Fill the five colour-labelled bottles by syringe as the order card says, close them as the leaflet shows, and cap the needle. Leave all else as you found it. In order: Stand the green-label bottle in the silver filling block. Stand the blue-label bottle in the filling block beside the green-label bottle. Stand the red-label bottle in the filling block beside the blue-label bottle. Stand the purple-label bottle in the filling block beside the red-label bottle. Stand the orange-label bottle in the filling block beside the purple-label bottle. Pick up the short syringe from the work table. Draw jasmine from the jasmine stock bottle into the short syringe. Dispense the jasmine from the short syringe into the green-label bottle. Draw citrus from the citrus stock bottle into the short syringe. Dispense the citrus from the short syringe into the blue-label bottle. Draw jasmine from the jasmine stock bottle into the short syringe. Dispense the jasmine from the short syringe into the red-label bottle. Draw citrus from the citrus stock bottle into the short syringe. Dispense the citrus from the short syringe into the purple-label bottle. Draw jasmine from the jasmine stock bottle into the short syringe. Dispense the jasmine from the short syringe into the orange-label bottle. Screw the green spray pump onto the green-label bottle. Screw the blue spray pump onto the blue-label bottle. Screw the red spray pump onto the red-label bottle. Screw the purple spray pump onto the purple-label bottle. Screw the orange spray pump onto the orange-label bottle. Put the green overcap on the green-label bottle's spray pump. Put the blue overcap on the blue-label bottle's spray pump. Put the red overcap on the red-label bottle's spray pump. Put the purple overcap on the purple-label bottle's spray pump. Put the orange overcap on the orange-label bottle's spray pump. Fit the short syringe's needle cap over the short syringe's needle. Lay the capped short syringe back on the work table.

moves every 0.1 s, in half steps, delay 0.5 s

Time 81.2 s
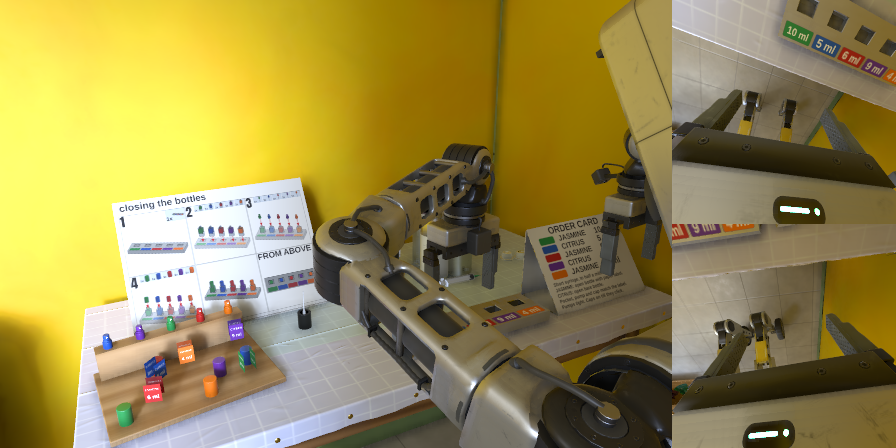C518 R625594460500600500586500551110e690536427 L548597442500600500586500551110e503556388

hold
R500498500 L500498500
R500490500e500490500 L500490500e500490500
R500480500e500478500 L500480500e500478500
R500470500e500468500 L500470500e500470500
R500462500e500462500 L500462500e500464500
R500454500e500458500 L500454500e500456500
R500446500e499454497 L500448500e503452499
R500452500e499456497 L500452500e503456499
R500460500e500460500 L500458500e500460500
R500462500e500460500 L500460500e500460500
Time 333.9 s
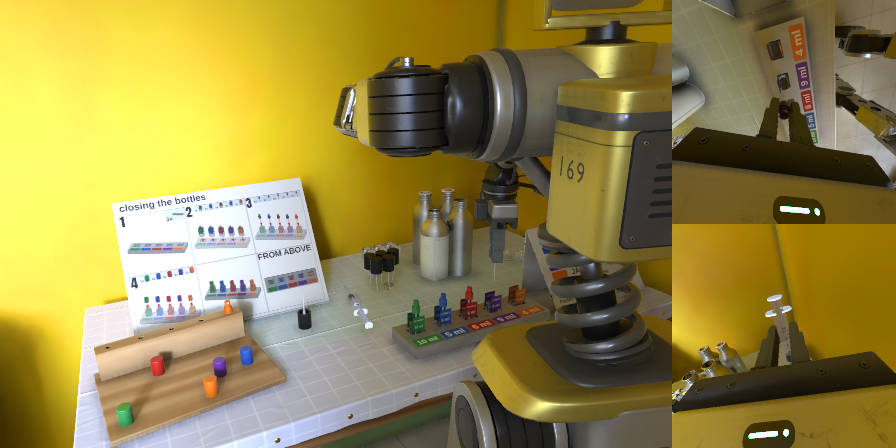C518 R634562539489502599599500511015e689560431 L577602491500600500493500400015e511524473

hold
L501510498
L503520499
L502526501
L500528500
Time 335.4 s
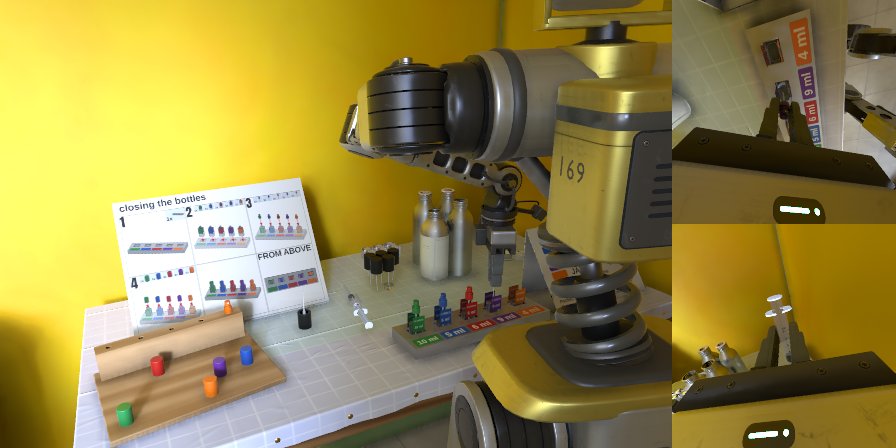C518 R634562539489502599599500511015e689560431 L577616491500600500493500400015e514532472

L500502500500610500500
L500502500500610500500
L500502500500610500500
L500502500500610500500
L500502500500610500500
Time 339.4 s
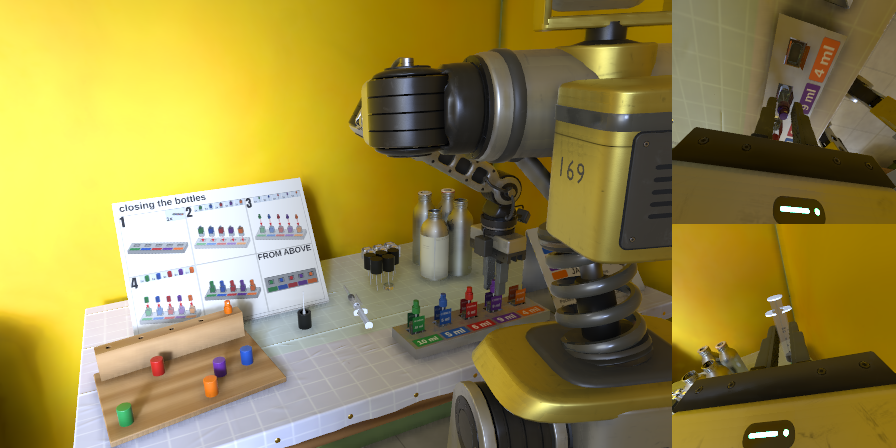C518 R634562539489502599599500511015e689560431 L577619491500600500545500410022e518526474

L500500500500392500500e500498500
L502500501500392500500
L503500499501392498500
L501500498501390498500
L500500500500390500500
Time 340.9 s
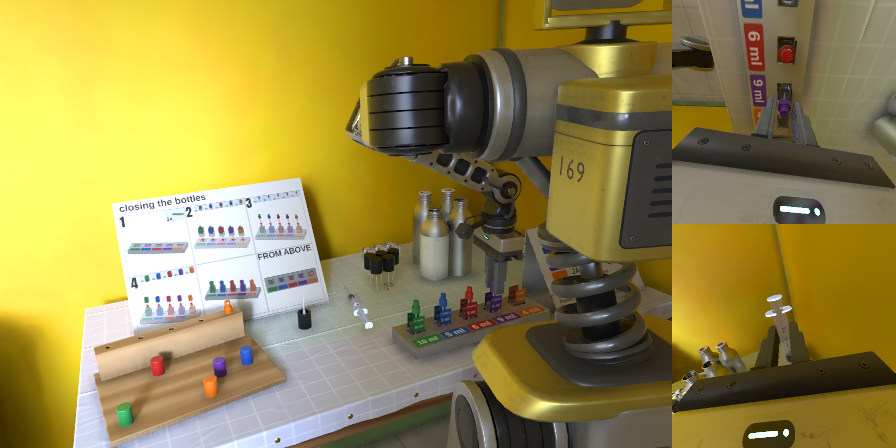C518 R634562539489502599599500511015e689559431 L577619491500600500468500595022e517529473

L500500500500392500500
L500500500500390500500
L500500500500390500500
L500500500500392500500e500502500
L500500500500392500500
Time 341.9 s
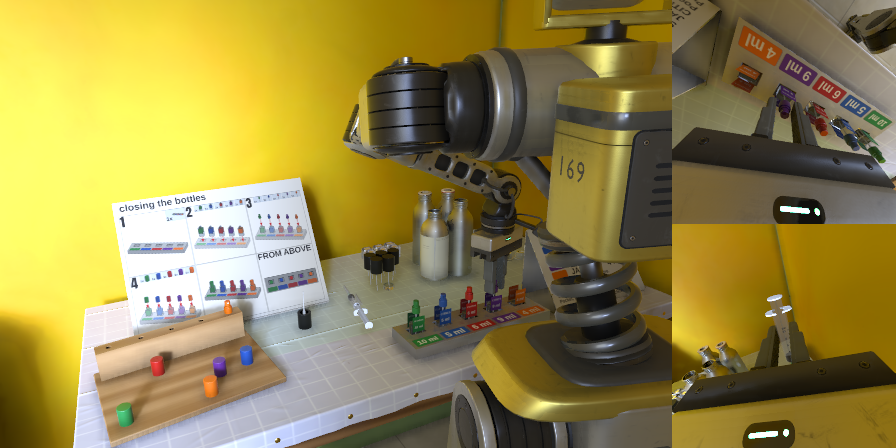C518 R634562539489502599599500511015e689560431 L577619491500600500431500428022e515532473

L500500500500510500500
L500502500500550500494
L500502500500590500500
L500502500500606500500
L500502500500608500500
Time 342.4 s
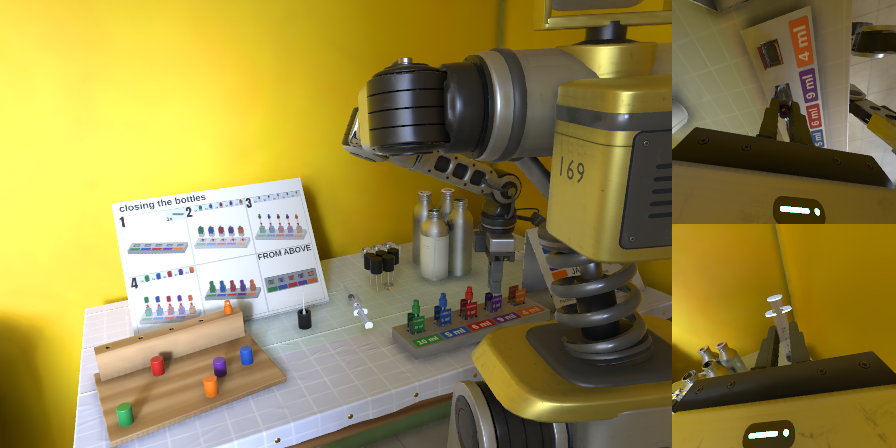C518 R634562539489502599599500511015e689560431 L577619491500600500491500400015e515533472

L500502500500608500500e503488502
L500502500500608500500
L500502500500610500500
L500502500500610500500
L500502500500608500500
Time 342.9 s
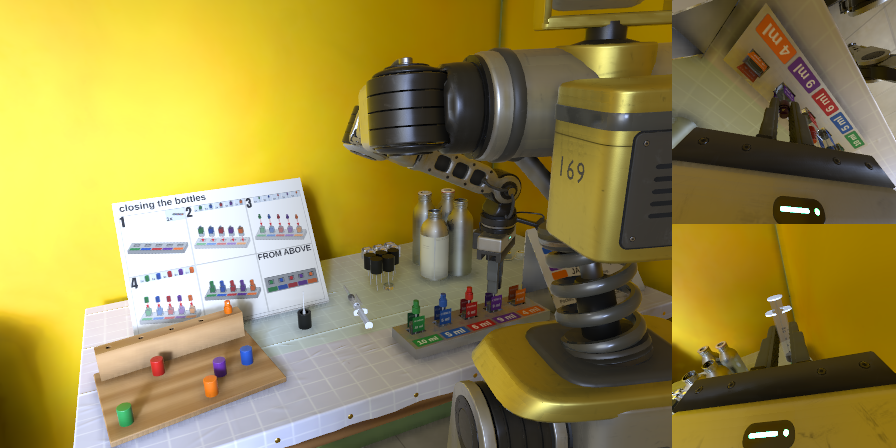C518 R634562539489502599599500511015e689560431 L577619491500600500432500427015e515532473

L500502500500608500500
L500502500500608500500
L500502500500608500500
L500502500500608500500
L500502500500610500500
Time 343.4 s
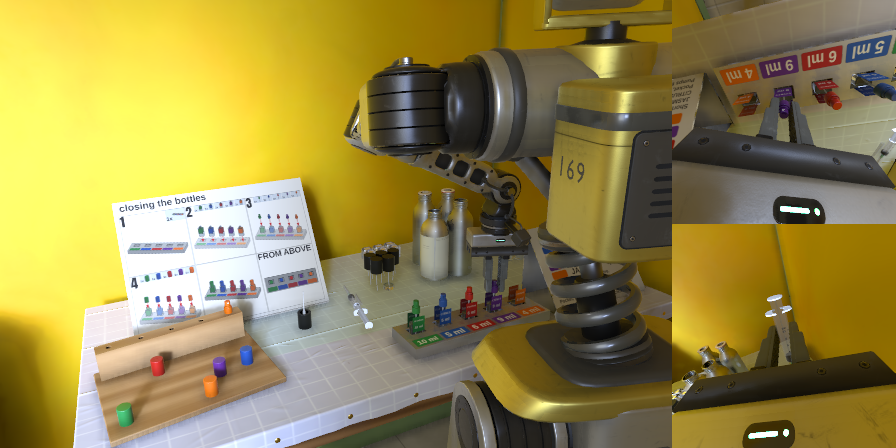C518 R634562539489502599599500511015e689560431 L577619491500600500402500521015e516530473

L502502501500610500500e506492502
L502502501500608500500
L502502501500608500500
L500502500501610498500
L500502500501610498500
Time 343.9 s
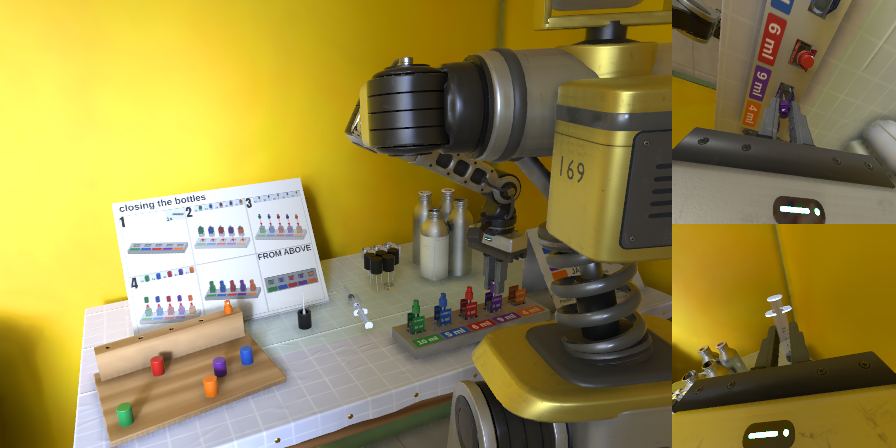C518 R634562539489502599599500511015e689560431 L577619491500600500457500590015e516529473

L502502501500608500500
L502502501500608500500
L502502501501610498500
L500502500501612498500
L502502501500612500500e504494501
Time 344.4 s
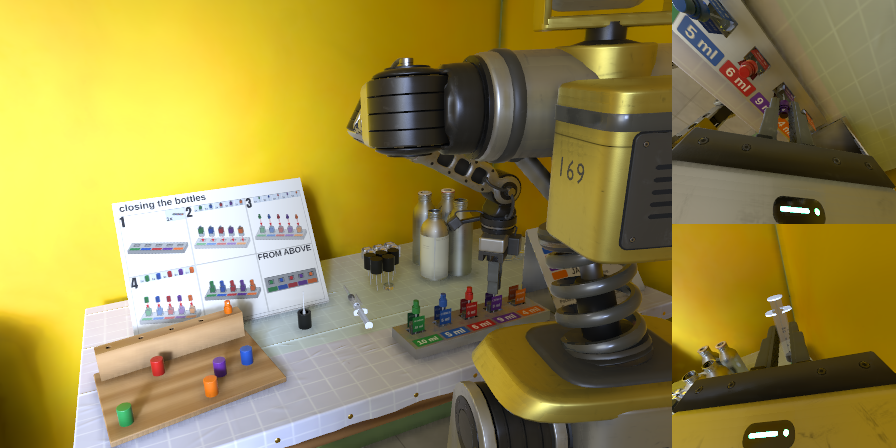C518 R634562539489502599599500511015e689560431 L577619491500600500563500577015e517528473

L502502501500610500500
L500502500500610500500
L500502500500610500500
L500502500500602500500
L500502500500562500500
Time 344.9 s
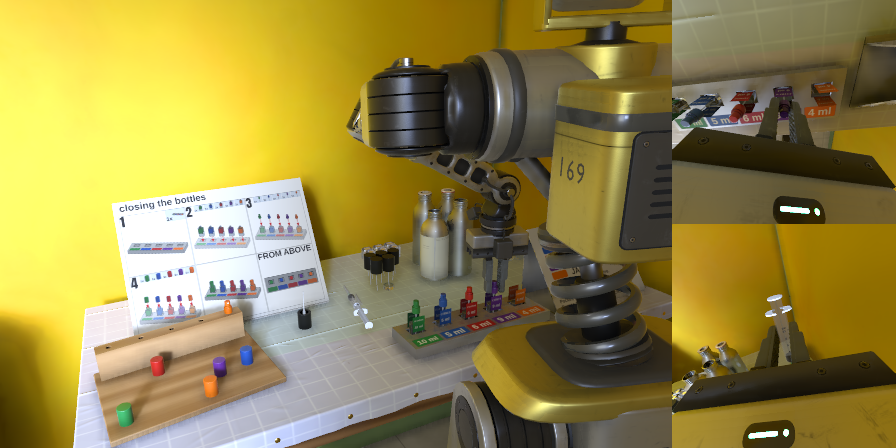C518 R634562539489502599599500511015e689560431 L577619491500600500599500487016e518527474

hold
L498502499500504500500
hold
hold
L500502500500500500510
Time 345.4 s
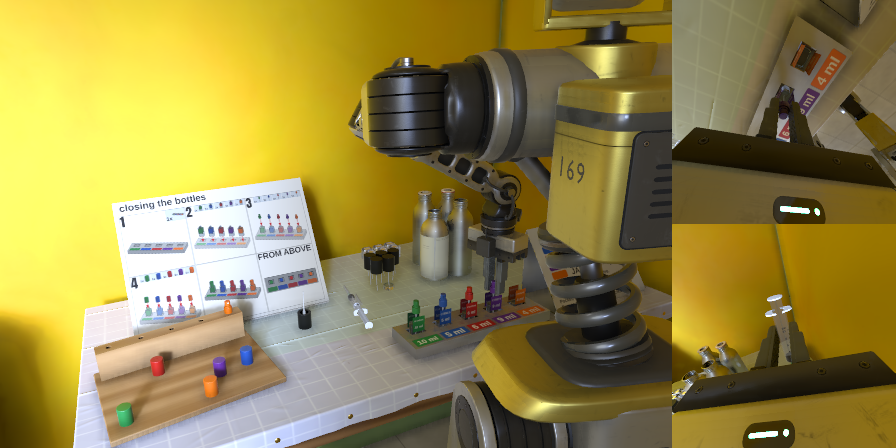C518 R634562539489502599599500511015e689560431 L577619491500600500552500415015e518527474

L500502500500500500509
hold
hold
L500486500
L498462499500498500500
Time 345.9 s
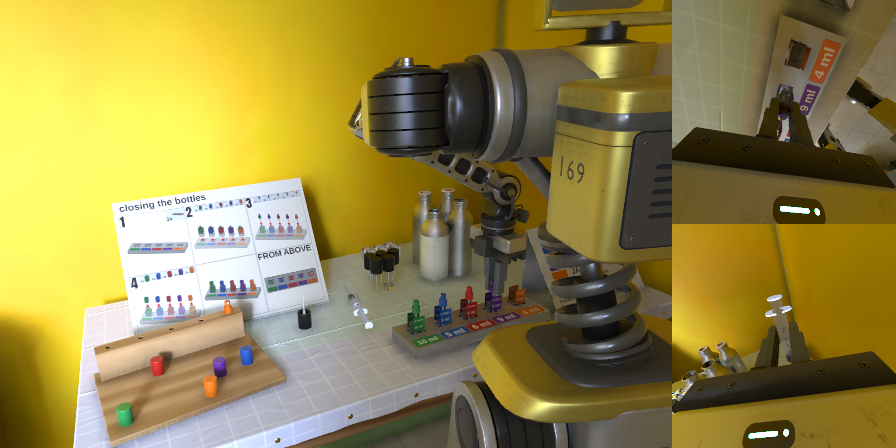C518 R634562539489502599599500511015e689560431 L577619491500600500544500410015e518527474

L493438500500486500500
L488424499497464501500e479448503
L473430496497446501500e466448501
L455452496497438501500e451462493
L436476495496434502500e446474490
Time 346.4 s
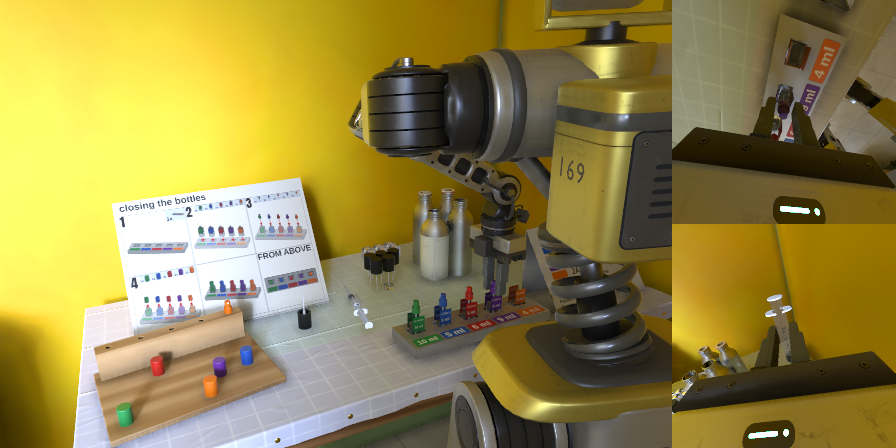C518 R634562539489502599599500511015e689560431 L577619491500600500544500410024e518527474

L424492491495434504500
L419496491496432502503
L418498492496432502500
L418502492496432502500
L418500492497432505500
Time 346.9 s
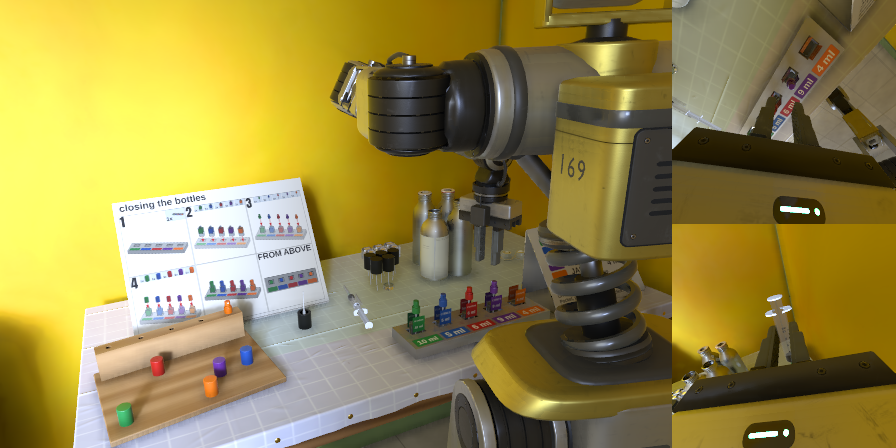C518 R634562539489502599599500511015e689559431 L571602491500600499573499432024e509514473

L418500492497434505500
L418500492497434505500e440488464
L416500491497432505500e446488463
L418500492497432505500
L418500492497432505503
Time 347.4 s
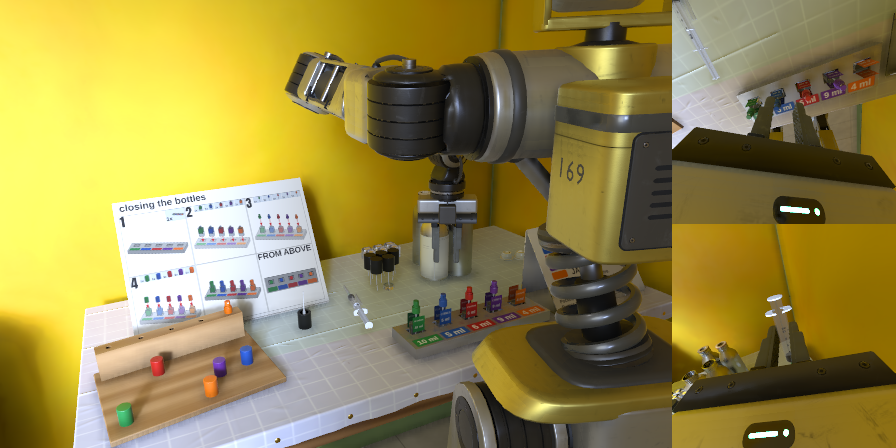C518 R634562539489502599599500511015e689560431 L549601488500600495599499489027e491511468

L418500492495434507500e446506451
L418498492495434507500e451516452
L418498492497434508500e451518447
L416500491497434508500e455520445
L416502491497432508500
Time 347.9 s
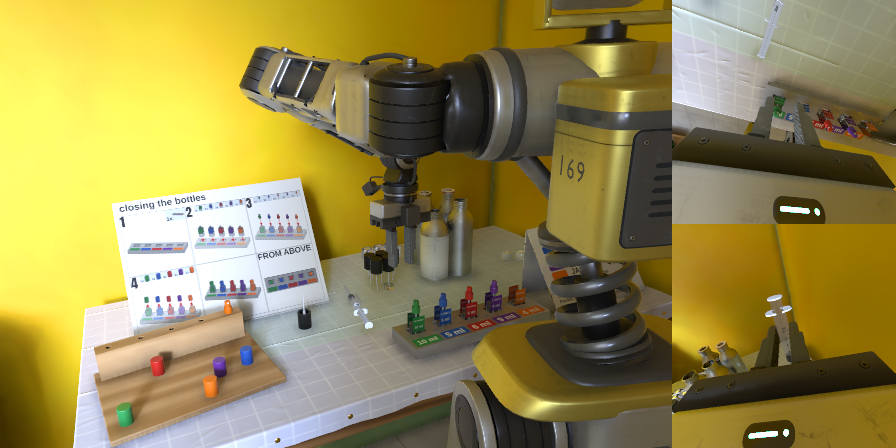C518 R634562539489502599599500511015e689559431 L527600486500600492586504551027e474508457

L417500494496432509500
L418500492496434509500
L418498492496434509500
L418498492498434511500
L418500492498434511500
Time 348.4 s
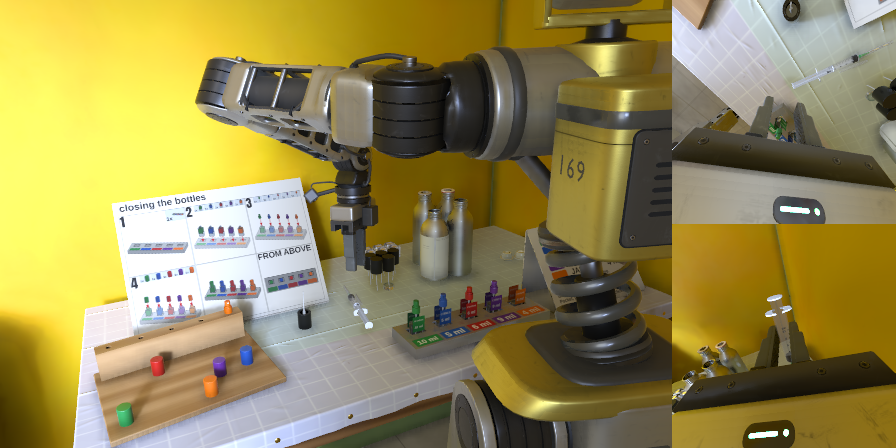C518 R634562539489502599599500511015e689560431 L504600484500599489538510592030e461512443

L418500492498434511500
L418500492497434512500
L418500492497434512500
L418500492497434512500
L420502493497434512500
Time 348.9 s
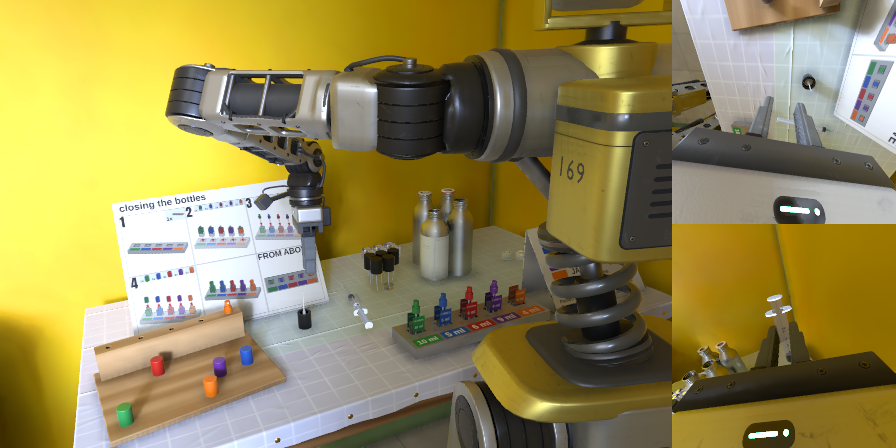C518 R634562539489502599599500511015e689560431 L481600482500599486474514596030e454513431

L427510494497436512500
L438524494497436512500
L452536496497438512500
L468544497498446511500
L479538498499462509500
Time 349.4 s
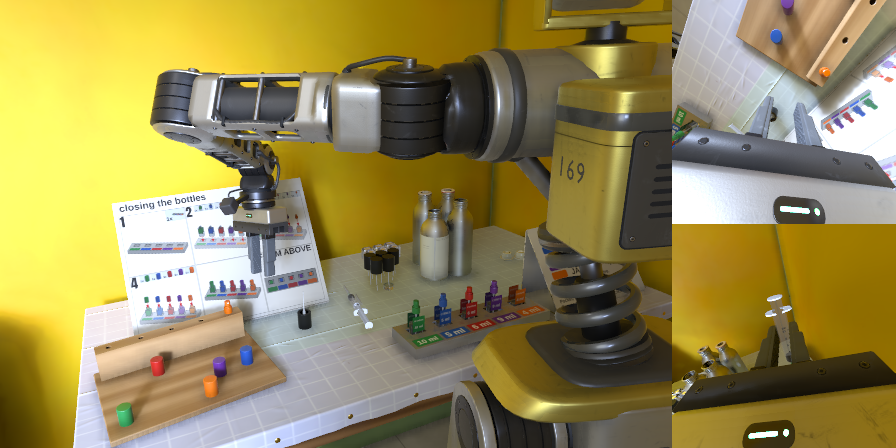C518 R634562539489502599599500511015e689560431 L459600480500598482421511561030e451515425

L491518499
L498504499501496503500
hold
hold
hold
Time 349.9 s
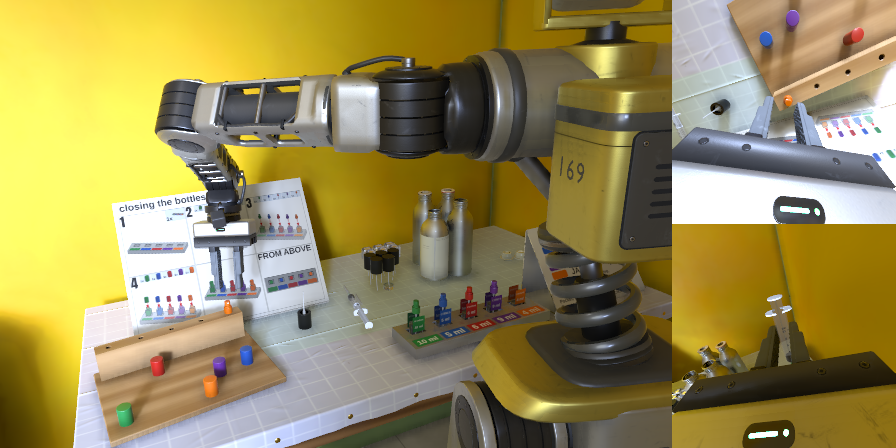C518 R634562539489502599599500511015e689560431 L443607478501598479400502506030e452518427

hold
hold
hold
L499520502
L498540503500500500494
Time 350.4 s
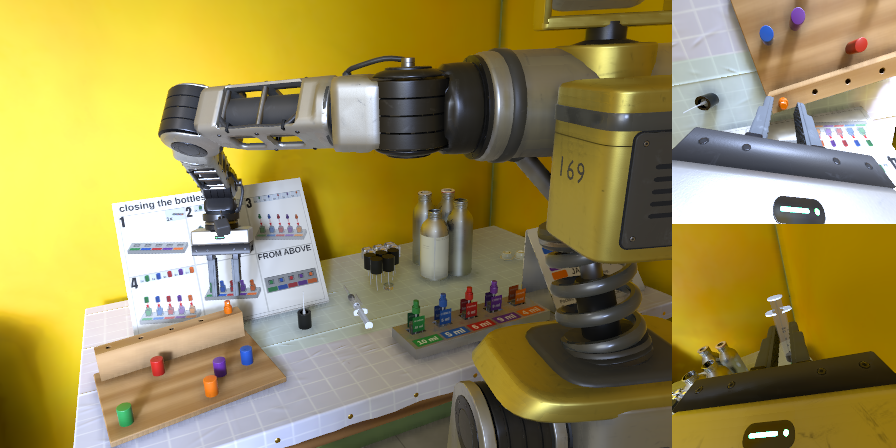C518 R634562539489502599599500511015e689560431 L442610478500598479400500498030e452519428

L498544503
L499534502
L500518500
hold
hold
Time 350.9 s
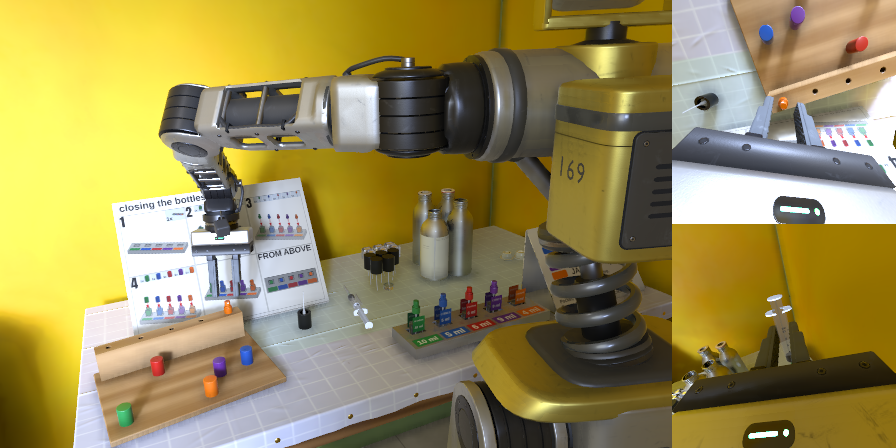C518 R634562539489502599599500511015e689560431 L442611478500598479400500498030e453520429

L500500500500502500484
hold
hold
hold
hold
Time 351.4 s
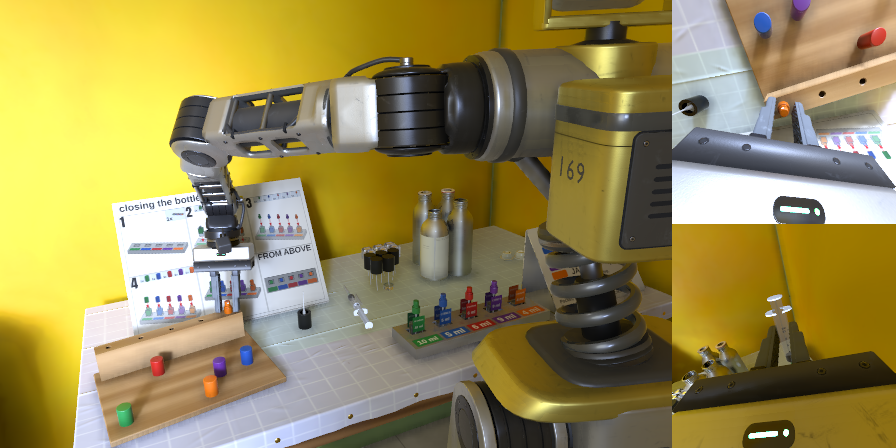C518 R634562539489502599599500511015e689560431 L442619479500598479400500498024e454524432

hold
hold
hold
L501500498
hold
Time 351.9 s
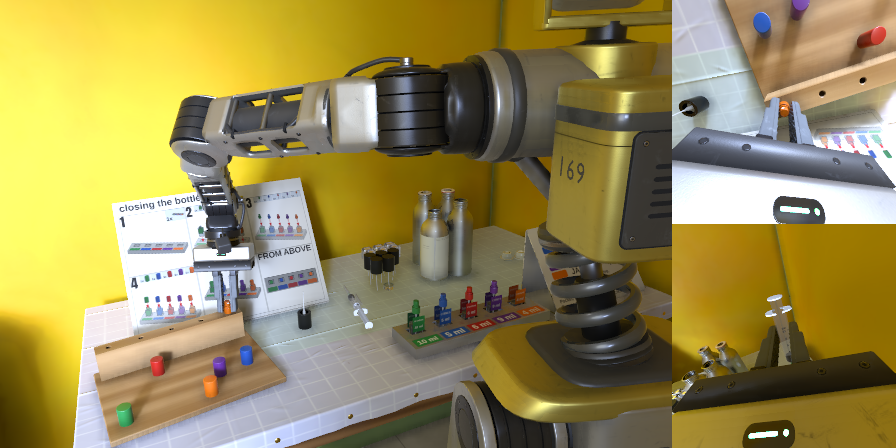C518 R634562539489502599599500511015e689560431 L442619479500598479400500499015e454524432

hold
hold
hold
hold
hold
